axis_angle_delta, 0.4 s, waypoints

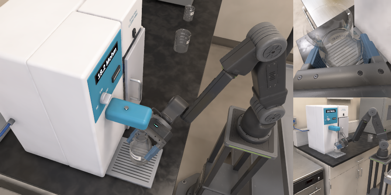R 369 265 97, 42 81 -41, 89 -46 0, 70. Camera 257 654 840, 16 -62 -77, -95 -30 5

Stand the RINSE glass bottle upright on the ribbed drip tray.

position: 0.8 0.7 -2.1; rotation: 0.00 -0.01 -1.00 2.6; gripper: 5.9
